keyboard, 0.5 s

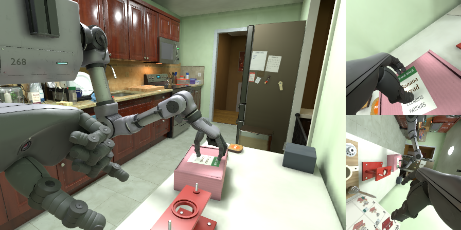R -71 138 194, 85 53 -5, 6 0 100, 52, tips 15 1 125, 25 91 126, 5 43 74, -11 40 66, -27 38 59. L 139 308 643, 5 100 -2, -94 5 34, 62, tips 15 -9 125, 24 -85 125, 5 -85 125, -11 -40 66, -27 -38 59. Base. Camera 404, 0 24 97, 100 -2 0

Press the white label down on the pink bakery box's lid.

L> a4 f12 l1
